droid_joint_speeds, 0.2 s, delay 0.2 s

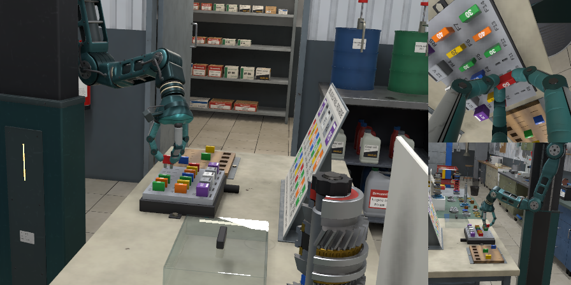R joints 107 8 99 -20 -73 -148, -68 -372 103, 1 0 -100, 75 67 1, 17, tips 0 -9 152, 25 15 151, -11 6 153. Torso joints 812. Base. Camera -1278 -896 480, 92 31 -25, 33 -94 5

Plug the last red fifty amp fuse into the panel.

[0.01, 0.00, -0.11, -0.01, 0.10, 0.03, 0.98, 0.000, -0.033, 0.023, 0.038, 0.026, 0.031, -0.035, 0.018, 0.040, 0.000, 0.000, 0.000, 0.00]
